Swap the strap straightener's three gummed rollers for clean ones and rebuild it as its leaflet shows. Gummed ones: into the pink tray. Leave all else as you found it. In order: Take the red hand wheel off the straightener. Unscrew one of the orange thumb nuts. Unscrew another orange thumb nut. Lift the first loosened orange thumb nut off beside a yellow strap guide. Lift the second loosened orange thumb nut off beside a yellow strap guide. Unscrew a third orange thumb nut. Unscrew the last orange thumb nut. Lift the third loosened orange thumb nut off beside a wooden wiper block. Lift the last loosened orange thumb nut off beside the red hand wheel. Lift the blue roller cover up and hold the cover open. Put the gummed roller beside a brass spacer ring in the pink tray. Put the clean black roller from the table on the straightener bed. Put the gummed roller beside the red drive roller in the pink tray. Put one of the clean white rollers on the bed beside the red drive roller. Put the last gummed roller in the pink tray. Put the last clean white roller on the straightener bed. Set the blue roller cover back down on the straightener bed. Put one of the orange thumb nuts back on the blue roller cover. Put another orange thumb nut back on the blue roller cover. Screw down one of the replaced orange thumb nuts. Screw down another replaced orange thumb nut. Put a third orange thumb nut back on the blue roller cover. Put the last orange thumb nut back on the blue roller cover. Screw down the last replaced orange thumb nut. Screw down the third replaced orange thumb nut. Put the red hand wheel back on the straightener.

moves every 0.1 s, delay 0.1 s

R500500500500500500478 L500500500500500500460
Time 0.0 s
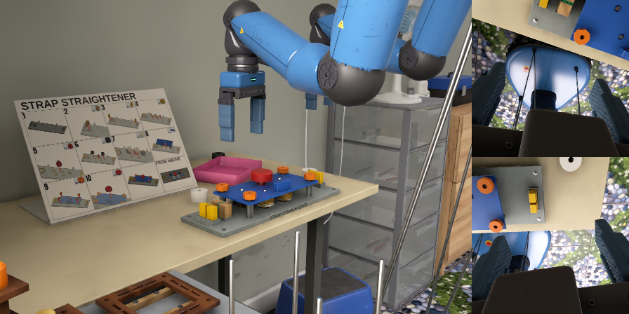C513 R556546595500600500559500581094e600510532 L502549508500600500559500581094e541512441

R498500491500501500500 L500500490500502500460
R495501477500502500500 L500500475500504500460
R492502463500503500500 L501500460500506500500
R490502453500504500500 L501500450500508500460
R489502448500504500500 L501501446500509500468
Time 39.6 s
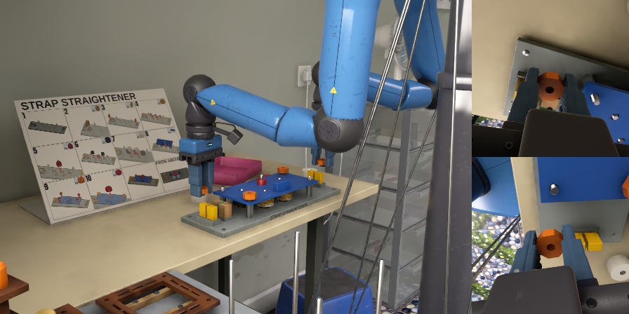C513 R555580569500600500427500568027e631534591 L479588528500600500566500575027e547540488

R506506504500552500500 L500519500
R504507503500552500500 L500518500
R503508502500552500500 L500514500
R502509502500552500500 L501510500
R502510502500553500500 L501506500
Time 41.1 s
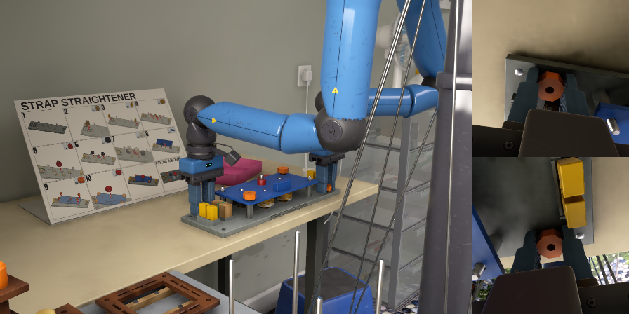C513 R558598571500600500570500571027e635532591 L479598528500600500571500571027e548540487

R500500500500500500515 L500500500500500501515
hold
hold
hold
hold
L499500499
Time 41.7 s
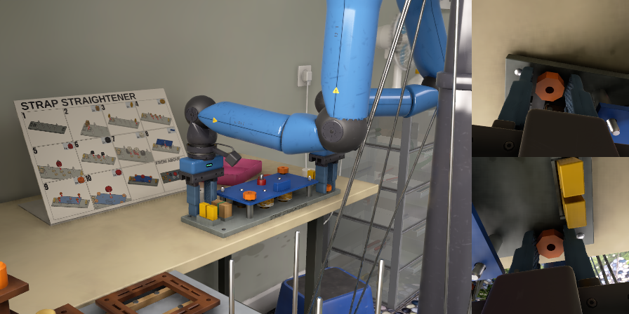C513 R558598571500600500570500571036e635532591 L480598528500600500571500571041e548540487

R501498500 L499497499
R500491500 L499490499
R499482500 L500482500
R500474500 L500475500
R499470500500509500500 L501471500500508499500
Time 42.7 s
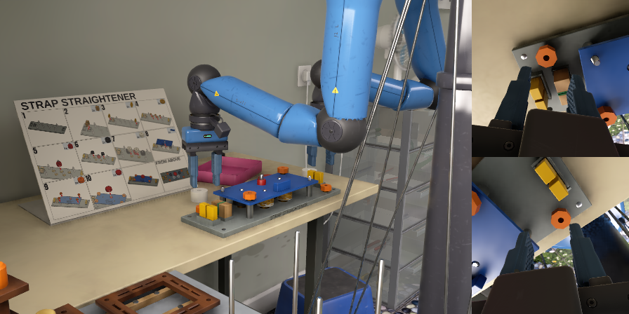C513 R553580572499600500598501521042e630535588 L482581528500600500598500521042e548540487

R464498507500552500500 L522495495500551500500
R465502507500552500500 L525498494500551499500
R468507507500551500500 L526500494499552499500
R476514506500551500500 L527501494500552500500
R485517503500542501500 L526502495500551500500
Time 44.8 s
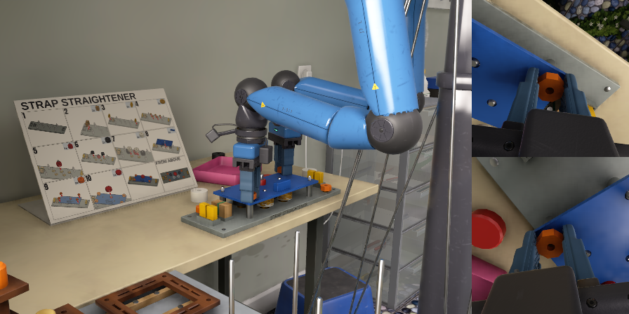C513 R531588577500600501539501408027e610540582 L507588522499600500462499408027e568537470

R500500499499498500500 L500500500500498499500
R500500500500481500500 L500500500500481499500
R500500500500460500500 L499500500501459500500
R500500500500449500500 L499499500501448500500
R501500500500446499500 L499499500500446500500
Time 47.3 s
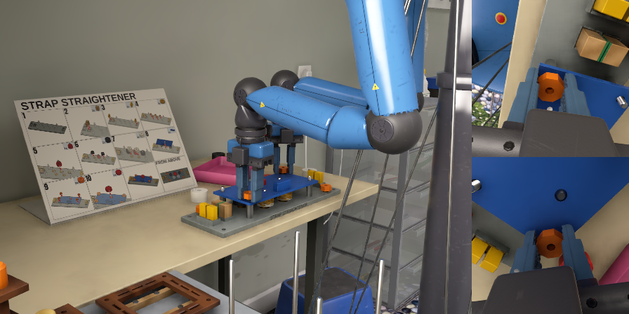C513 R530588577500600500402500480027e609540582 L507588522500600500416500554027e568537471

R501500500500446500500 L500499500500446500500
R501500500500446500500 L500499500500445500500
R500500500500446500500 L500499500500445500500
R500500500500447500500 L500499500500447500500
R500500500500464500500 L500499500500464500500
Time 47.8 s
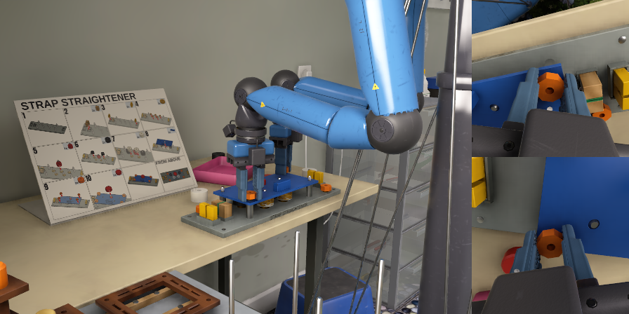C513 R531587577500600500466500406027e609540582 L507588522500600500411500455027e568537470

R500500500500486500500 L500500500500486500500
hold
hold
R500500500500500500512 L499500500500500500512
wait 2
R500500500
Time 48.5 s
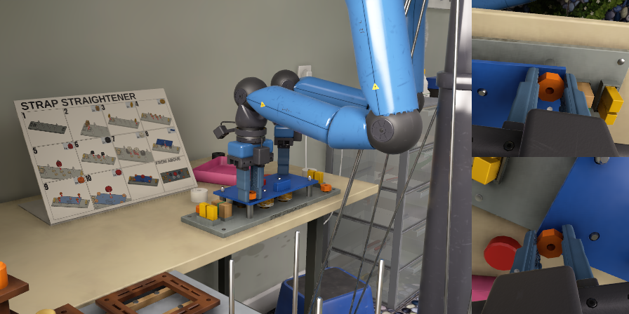C513 R531587577500600500488500401031e609540582 L507588522500600500423500436027e568537471

L500500500
hold
R500500500500509500500 L501499500500509500500
R500500500500531500500 L501499500500531500500
R500499500500549500500 L500500500500549500500
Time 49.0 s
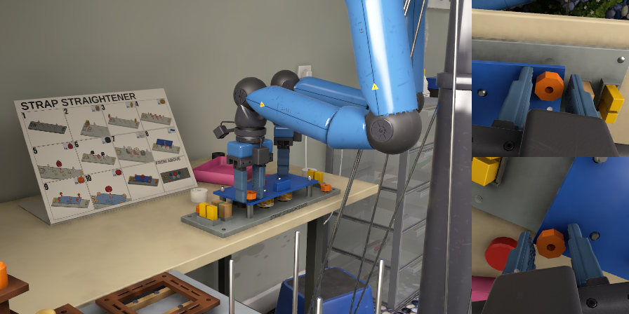C513 R531588577500600500483500402039e609540582 L507588522500600500420500441039e568537471

R500499500500555500500 L500500500500555500500
R500500500500556500500 L500500500500556500500
R500500500500556500500 L500500500500556500500
R500500500500557500500 L500500500500556500500
R500500500500557500500 L500500500500556500500
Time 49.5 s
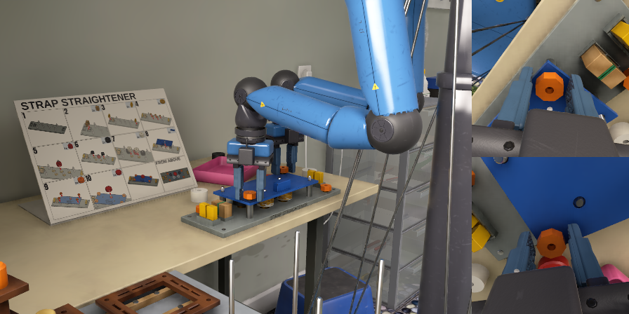C513 R531588577500600500408500462039e609540582 L507588522500600500407500536039e568537470

R500500500500556500500 L500500500500557500500
R500500500500556500500 L500500500500557500500
R500500500500556500500 L500499500499556500500
R501499500500556500500 L500499500499556500500
R501499500500556500500 L500500500500556500500
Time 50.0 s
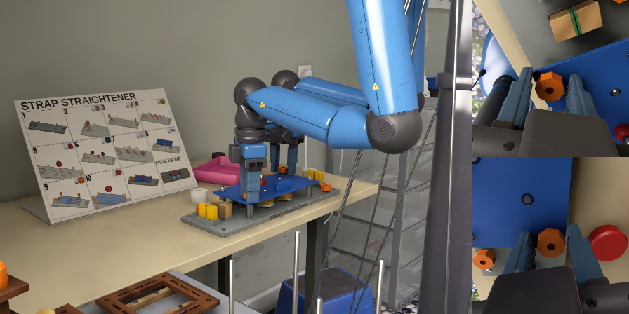C513 R530588577500600500422500563039e610540582 L507588522500600500487500599039e568537471

R500500500500556500500 L500500500500556500500
R500500500500556500500 L500500500500556500500
R500500500500556500500 L500500500500556500500
R500500500500556500500 L500500500500556500500
R500500500500556500500 L500500500500556500500
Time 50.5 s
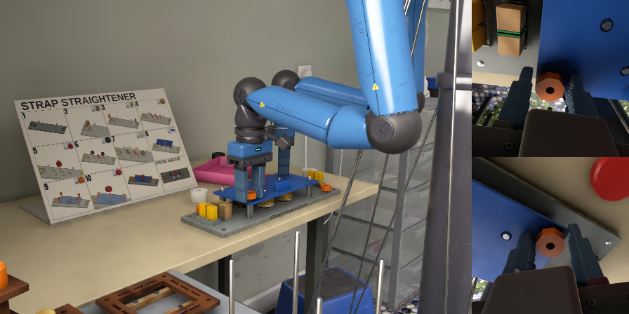C513 R531588577500600500518500598039e610540582 L506588522500600500581500559039e568537471

R500500500499556500500 L500500500500556500500
R500500500499557500500 L500499500500556500500
R500499500500557500500 L500499500500556500500
R500499500500556500500 L500500500500557500500
R500500500500547500500 L500500500500548501500
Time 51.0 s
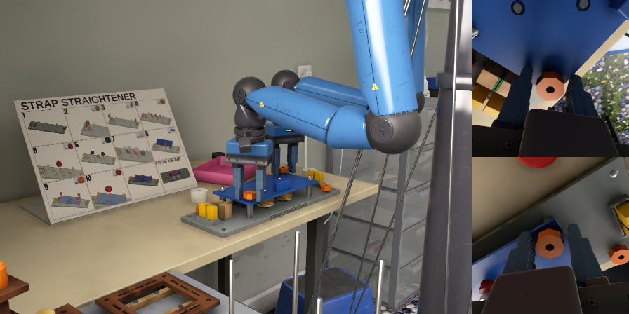C513 R531588577500600500595500531039e610540582 L506588522500600500591500458039e567537471

R500500500500525500500 L500500500500525501500
R500500500500507500500 L501500499500507500500
hold
hold
R500500500500500500461 L500499500500500500461
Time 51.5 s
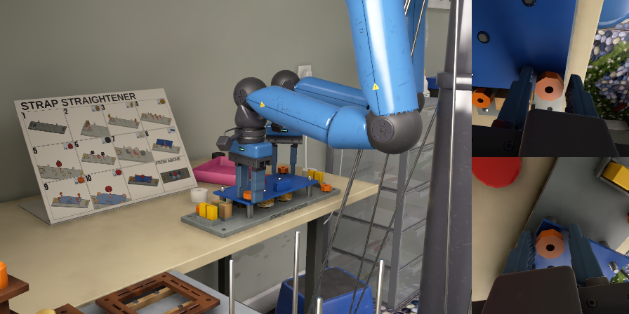C513 R531588577500600500599500488039e610540582 L507588522500600500563500423039e568537471

hold
hold
hold
hold
L500500500
R501499499500491500500 L500500500500491500500
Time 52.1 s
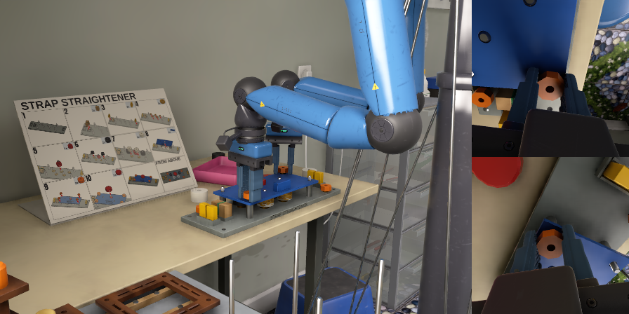C513 R530588577500600500599500488027e610540582 L507588522500600500563500423027e568537471

R501499499500469500500 L500500500500469500500
R501499499500451500500 L500500500500451500500
R501499499500444500500 L500500500500445500500
R501499499500443500500 L500500500500444500500
R501499500500443500500 L500500500500444500500
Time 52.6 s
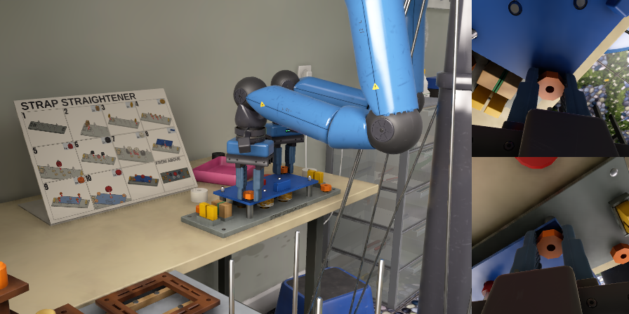C513 R530588577500600500588500548027e610540582 L507587522500600500597500475027e568537470

R501499500500443500500 L500500500500443500500
R501499500500443500500 L500500500500443499500
R501499500500443500500 L500500500500444499500
R502499500500443500500 L500500500500444500500
R502499500500443500500 L500500500500444500500
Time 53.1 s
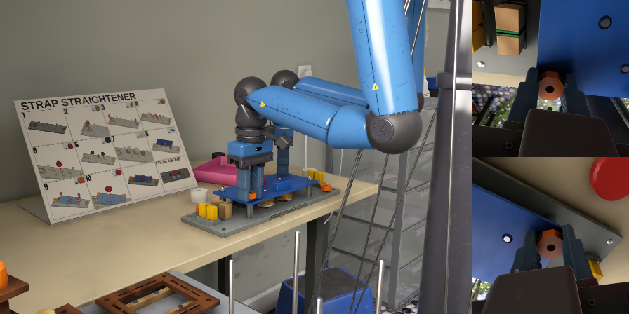C513 R530588577500600500500500600027e609540582 L507587522500600500568500573027e568537470

R502499500500443500500 L499500500500444500500
R501499500500443500500 L499500500500443500500
R501499500500443500500 L499500500500443500500
R501499501500443500500 L499500500500444500500
R501499501500443500500 L499500499500444500500
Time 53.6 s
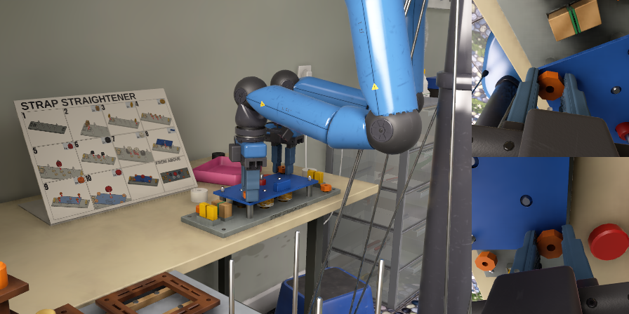C513 R530588577500600500412500548027e609540582 L507587522500600500468500595027e567537471

R501499501500443500500 L499500499500444500500
R501499501500443500500 L500500499500444500500
R501499501500443500500 L500500499500443500500
R501499501500443500500 L500500499500443500500
R501499501500444500500 L500500499500444500500
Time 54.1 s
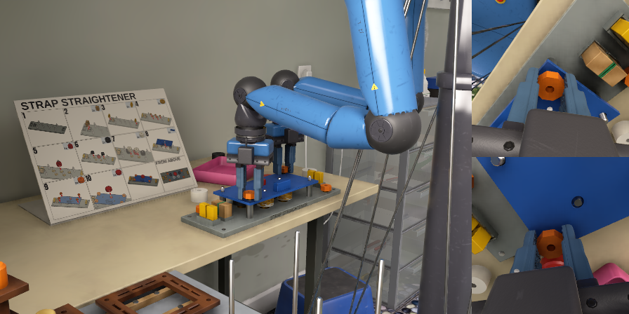C513 R530587577500600500416500445027e609540582 L507587522500600500402500518027e567537471

R500499501500444500500 L500500499500444500500
R500499500500452500500 L500500499500453500500
R500499500500473500500 L500500499500474500500
hold
hold
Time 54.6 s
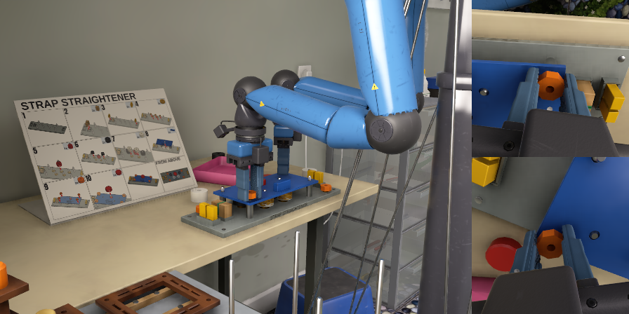C513 R531587577500600500487500401027e609540582 L507587522500600500422500437027e567537471

hold
hold
hold
hold
R500498500
hold
hold
R500498500500500500512 L500500499500500500512
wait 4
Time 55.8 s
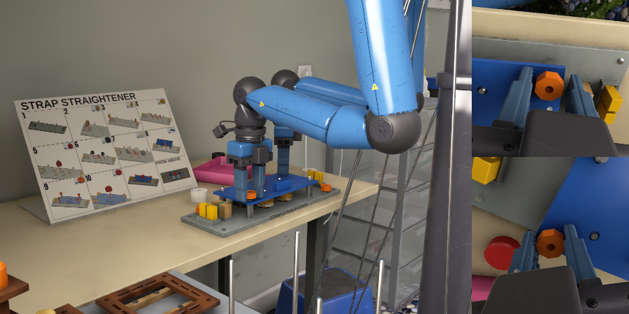C513 R530587577500600500488500401038e609540582 L506587522500600500423500436039e568537471

hold
R501500500500509500500 L500500500500509500500
R500500500500531500500 L500500500500531500500
R500500500500548500500 L500500500500549500500
R500500500500555500500 L500500500500555500500
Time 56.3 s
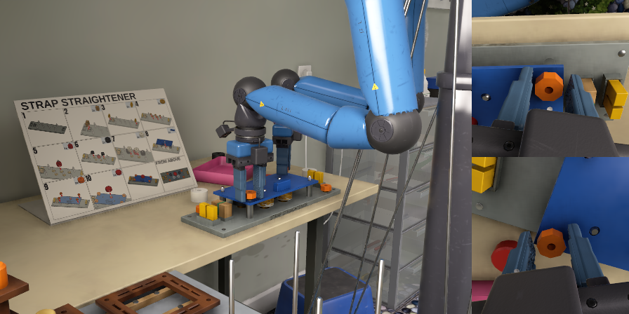C513 R531587577500600500467500406039e609540582 L507587522500600500411500454039e568537471

R500500500500556500500 L500500500500556500500
R500500500500556500500 L500499500500557500500
R500500500500556500500 L500499500500557500500
R501500500500556500500 L500500500500556500500
R501500500500556500500 L500500500500556500500
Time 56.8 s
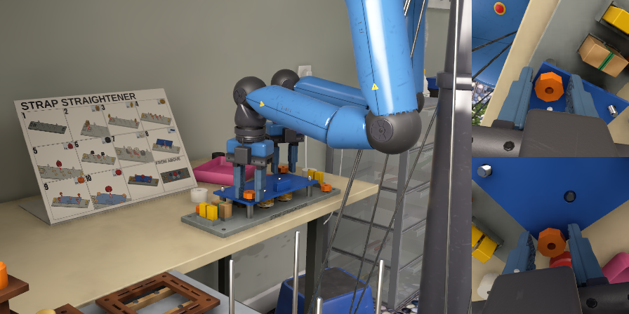C513 R531587577500600500402500482039e610540582 L506587522500600500417500555039e567537471

R500500500500557500500 L501500500500556500500
R500499500500557500500 L501500500500556500500
R500499500500556500500 L500500500500556500500
R500500500500556500500 L500499500500556500500
R500500500500556500500 L500499500500556500500
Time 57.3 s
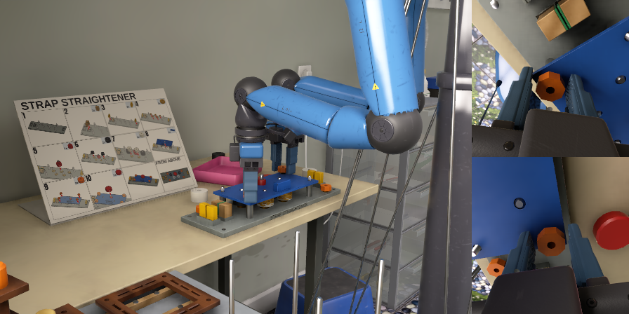C513 R531587577500600500438500578039e610540582 L507587522500600500508500600039e568537471

R500500500500556500500 L500500500500556500500
R500500500500556500500 L500500500500556500500
R500500500500556500500 L500500500500556500500
R500500499500556500500 L500500500500556500500
R500499499500556500500 L500500500500556500500
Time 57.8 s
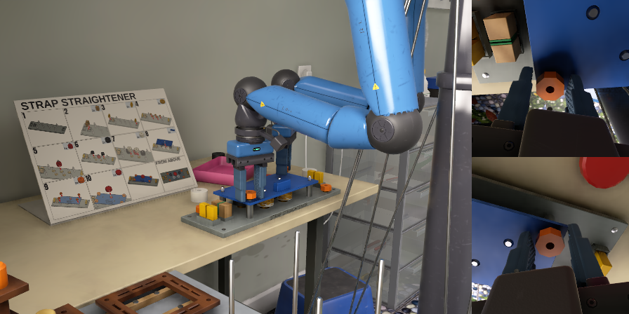C513 R531587577500600500539500592039e610540582 L507587522500600500591500541039e568537471

R500499500499556500500 L500500500500556500500
R500500500499556500500 L500500500500557500500
R500500500500556500500 L500499500500557501500
R500500500501547500500 L500499500500547501500
R500500500500526500500 L500500500500525500500
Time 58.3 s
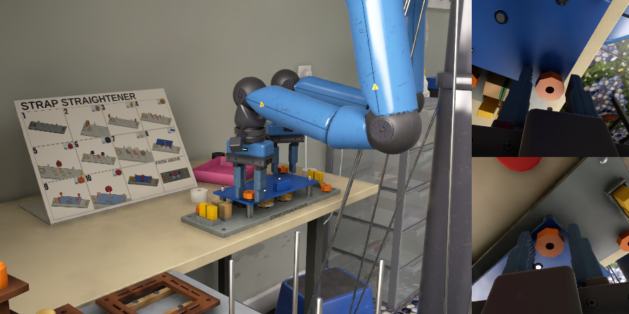C513 R531587577500600500599500511039e610540582 L507587522500600500579500439039e568537471

hold
L500500500500501500500
hold
hold
R500499500500500500461 L500500500500499500461
hold
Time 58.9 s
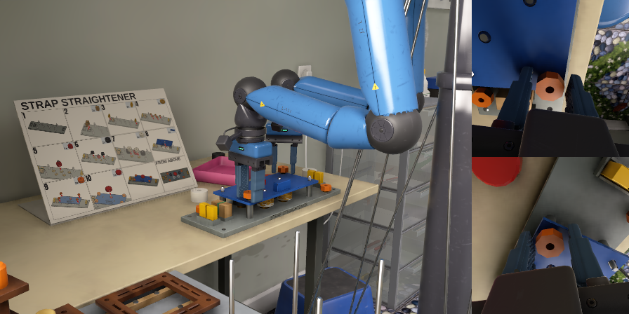C513 R531587577500600500599500488039e610540582 L507587522500600500563500423039e568537471

hold
R500500500 L500499500
hold
hold
R501500500500491500500 L500499500500492500500
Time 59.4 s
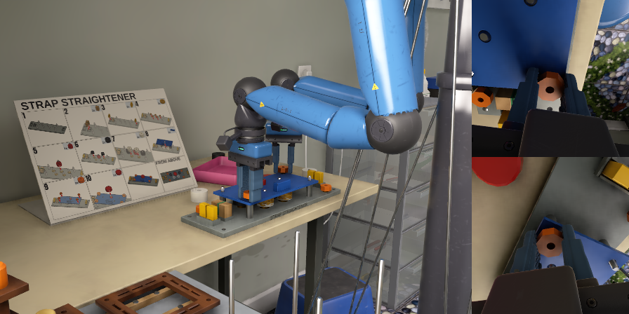C513 R530587577500600500599500488027e609540582 L507588522500600500564500423027e568537471

R501500500500469500500 L500499500500470500500
R501500500500451500500 L500499500500451500500
R501500500500445500500 L500499500500445500500
R501500500500443500500 L500499500500444500500
R501500500500443500500 L500499500500443500500
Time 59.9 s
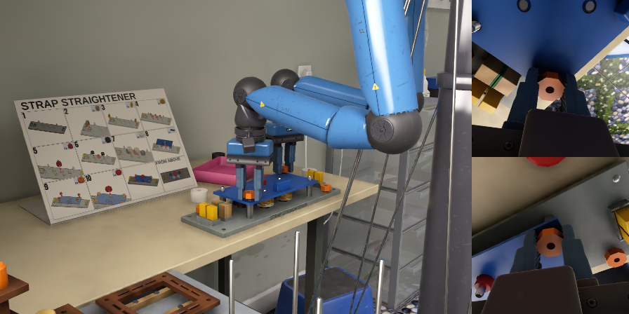C513 R530587577500600500582500557027e609540582 L507587522500600500599500485027e568537471

R501500500500443500500 L500499500500443500500
R501500500500443500500 L500499500500444500500
R501500500500444500500 L500499500500444500500
R501500500500444500500 L500499500500444500500
R501500500500443500500 L499499500500444500500
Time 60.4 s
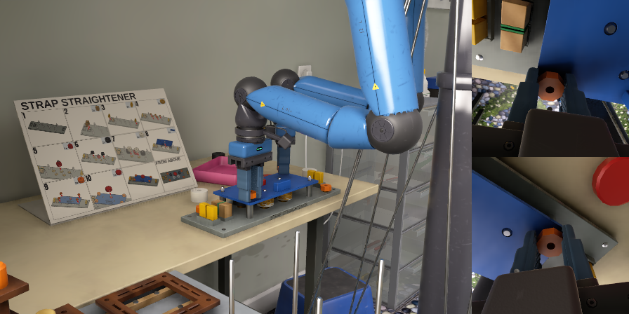C513 R530587577500600500489500599027e609540582 L507587522500600500560500580027e568537470

R501500500500443500500 L499499500500444500500
R501500500500444500500 L499499500500444500500
R501500500500444500500 L499499500500443500500
R501500500500444500500 L499499500500443500500
R501500500500444500500 L499499499500444500500
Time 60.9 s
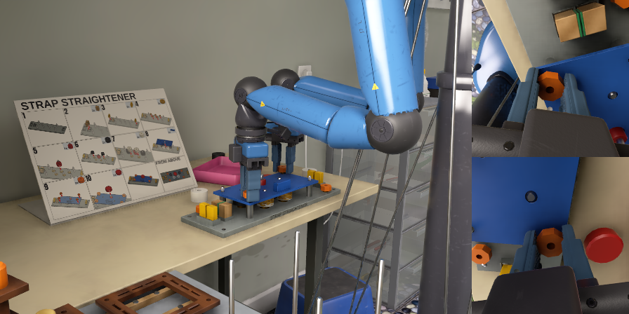C513 R530587577500600500407500538027e609540582 L507587522500600500458500591027e568537471

R501500500500444500500 L499499499500444500500
R501500500500443500500 L499499499500444500500
R501500500500443500500 L500499499500444500500
R501500500500444500500 L500499499500444500500
R501500500500444500500 L500499499500443500500
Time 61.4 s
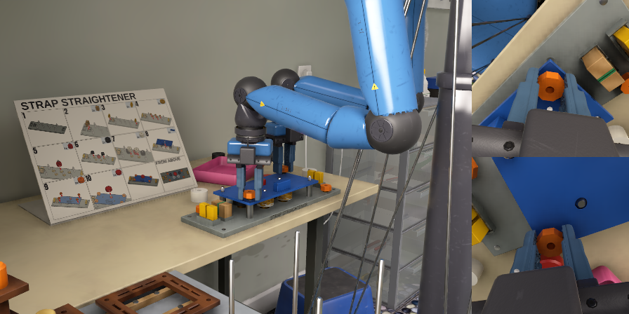C513 R530587577500600500423500436027e609540582 L507587522500600500400500508027e567537471

R501500500500444500500 L500499499500443500500
R501500500500453500500 L500499499500453500500
R501500500500475500500 L500499499500475500500
R501500500500492500500
L500499499500499500500
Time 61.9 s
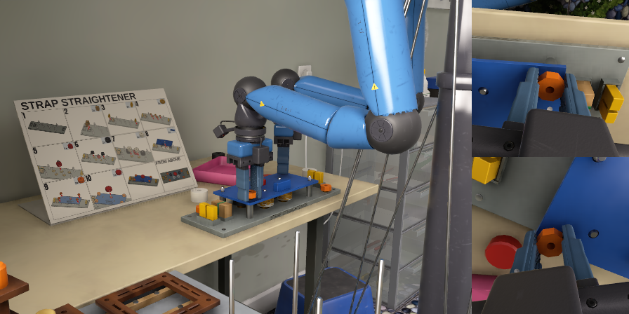C513 R530587577500600500488500401027e610540582 L507587522500600500423500436027e567537471

hold
hold
L500500500500500500500
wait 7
R501500500500501500512 L500500500500500500512
hold
hold
hold
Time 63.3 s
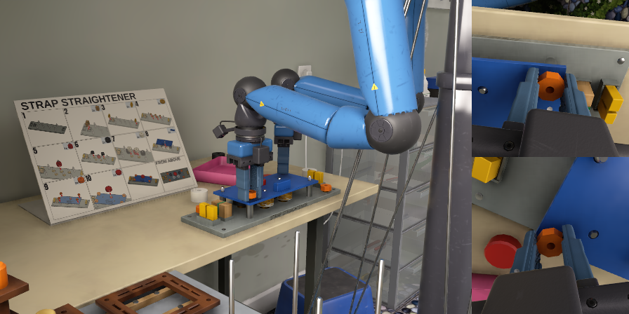C513 R530587577500600500488500401027e610540582 L507587522500600500423500436027e567537471

hold
hold
hold
hold
R500500500500503500500 L500499500500503500500
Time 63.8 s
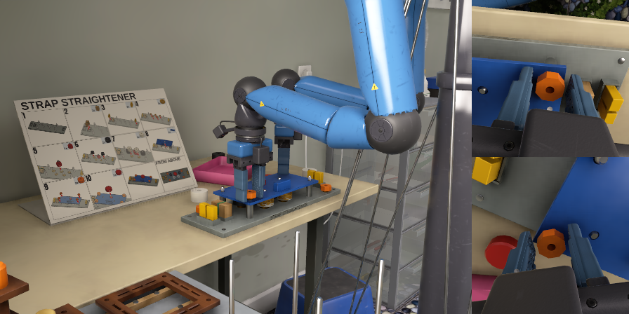C513 R531587577500600500488500401039e610540582 L507587522500600500423500436039e567537471

R500500500500520500500 L500499500500521500500
R500500500500541500500 L500499499500542500500
R500500500500552500500 L500500499500552500500
R500499500500555500500 L501500500500555500500
R500499500500556500500 L501500500500556500500
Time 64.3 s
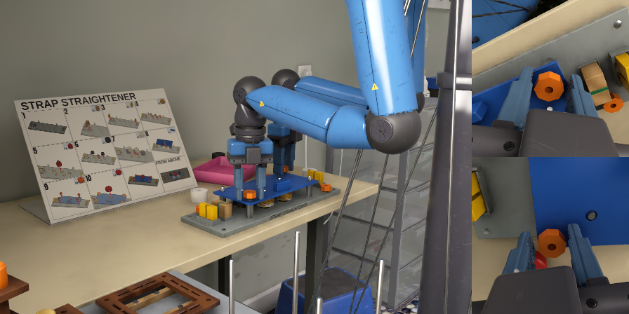C513 R531587577500600500432500427039e610540582 L506587522500600500400500494039e567537471

R500500500500557500500 L500500500500556500500
R500500500500557500500 L500500500500556500500
R500500500500556500500 L500500500500557500500
R500500500500556500500 L500499500500557500500
R500500500500556500500 L500499500500556500500
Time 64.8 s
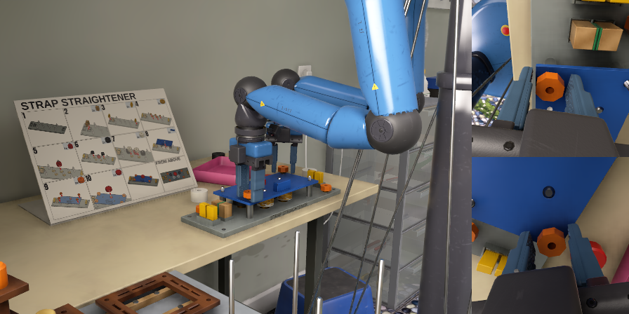C513 R531587577500600500403500525039e610540582 L507587522500600500447500585039e568537471

R500499500500556500500 L500500500500556500500
R500499500500556500500 L500500500500556500500
R500500500500556500500 L500500500500556500500
R500500500499556500500 L500500500500556500500
R500500500499556500500 L500500500500556500500
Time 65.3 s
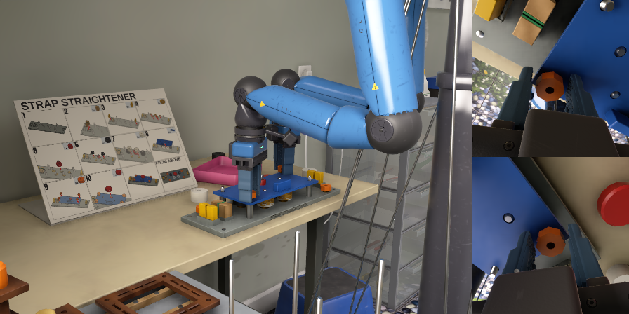C513 R531587577500600500476500597039e610540582 L507587522500600500549500587039e568537471

R500500500500556500500 L500500500500556500500
R500500500500556500500 L500500500500556500500
R500500499500556500500 L500499500500556500500
R500500500500556500500 L500499500500556500500
R500499500500556500500 L500500500500556500500
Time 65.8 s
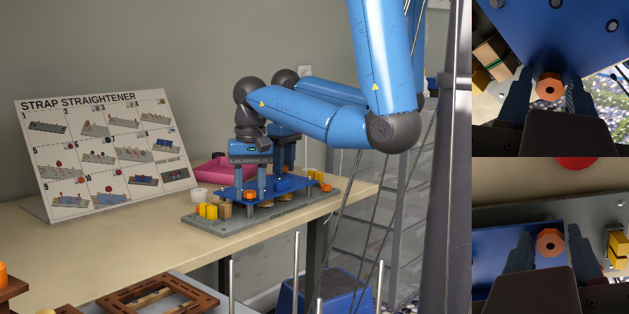C513 R531587577500600500573500568039e610540582 L507587522500600500600500499039e568537471

R500499500500556500500 L500500500500556501500
R500500500500555500500 L500500500500555501500
R500500500500537500500 L500500500500537500500
R500500500500515500500 L500500500500515500500
hold
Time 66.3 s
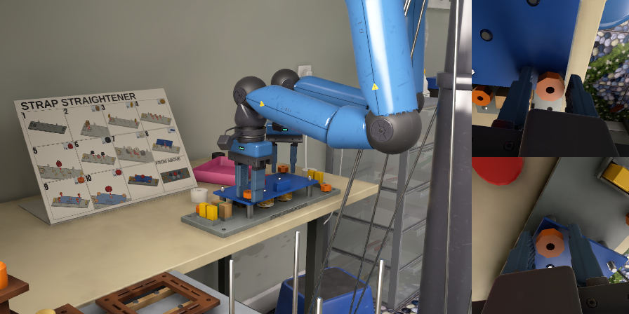C513 R531587577500600500599500489039e609540582 L507587522500600500564500423039e567537471

hold
R501500500500499500461 L500499500500499500461
hold
L500500500
hold
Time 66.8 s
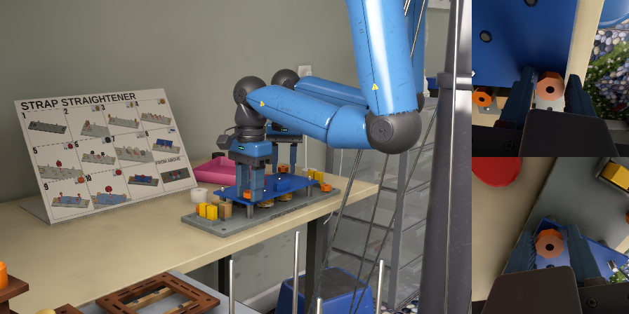C513 R531587577500600500599500488030e610540582 L507587522500600500564500423029e568537471

hold
hold
R501499500500499500500 L500500500500499500500
R501499500500482500500 L500500500500482500500
R501499500500460500500 L500500500500460500500
R501499500500448500500 L500500500500449500500
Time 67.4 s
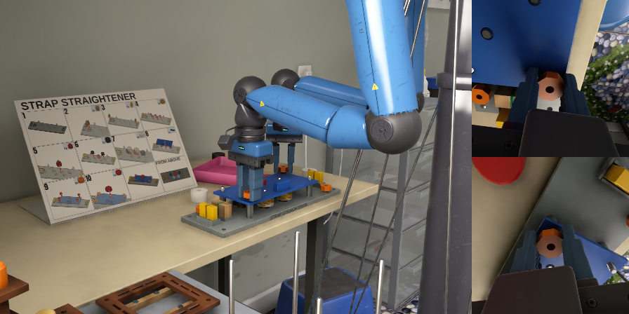C513 R530587577500600500600500499027e610540582 L507587522500600500572500431027e568537471

R501499500500446500500 L500500500500447500500
R501499500500445500500 L500500500500446500500
R501499500500445500500 L500500500500446500500
R501499500500446500500 L500500500500447500500
R501499500500446500500 L500500500500447500500
